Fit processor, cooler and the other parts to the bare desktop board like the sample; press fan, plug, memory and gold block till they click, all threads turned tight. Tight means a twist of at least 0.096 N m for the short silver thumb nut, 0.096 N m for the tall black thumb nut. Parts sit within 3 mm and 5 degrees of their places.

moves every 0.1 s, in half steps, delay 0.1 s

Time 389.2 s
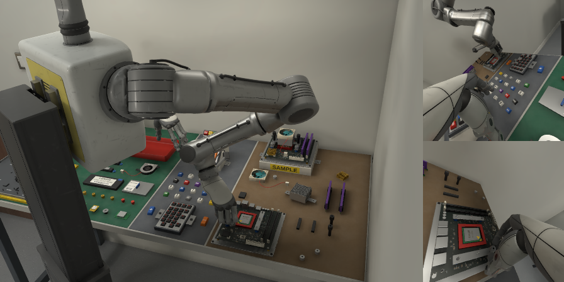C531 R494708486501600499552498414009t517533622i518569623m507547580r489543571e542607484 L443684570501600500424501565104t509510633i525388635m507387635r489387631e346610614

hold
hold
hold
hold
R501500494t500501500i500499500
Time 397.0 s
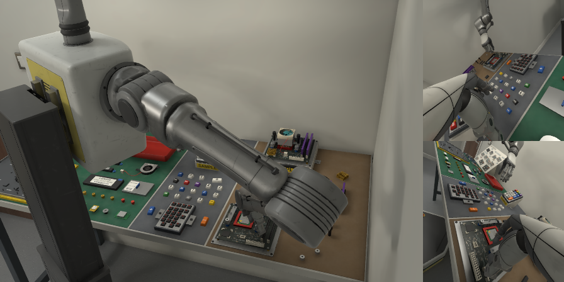C531 R515701471500600502462498593012t516531622i518571624m506547580r489544571e529601376 L444684570500600500424500565104t509510633i525388635m507387635r489387631e346610614

R525496484498438501500e553458563
R524496485498436501500e539482553
R527496483500420503500e532504551
R535496477498400501500e532518558
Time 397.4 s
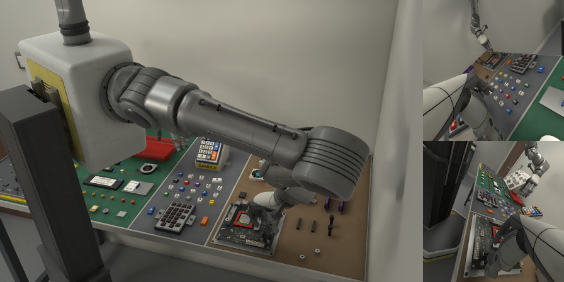C531 R521701467500600502427499568012t516531622i518571624m506547580r489544571e540591388 L444684570500600500424500565104t509510633i525388635m507387635r489387631e346610614

R540496473497390502500e533526565
R544498473497388502500e531530569
R544498473498388501500e528526569
R542500472497386500500e524520564
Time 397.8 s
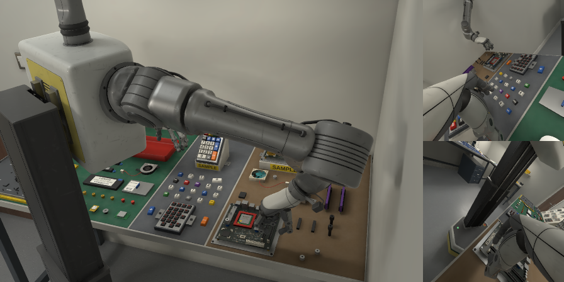C531 R529701462498600501400498503012t516531622i518571624m506547580r489544571e545595399 L444684569500600500424500565104t509510633i525388635m507387635r489387631e346610614

R543504471496386498500e521518559
R542510472498388497500e515520551
R542520472498390497500e509522540
R540530473499392498500e508518539
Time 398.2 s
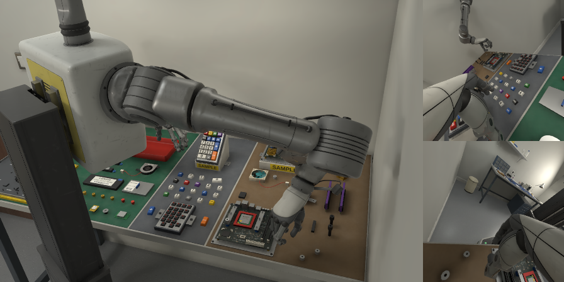C531 R538702456498600500428498431012t516531622i518571624m506547580r489544571e549598409 L444684570500600500424500565104t509510633i525388635m507387635r489387631e346610614

R535534477499408498500e505518531
R525532484499430498500e503516520
R513526491499458498500
R505516496500482497500
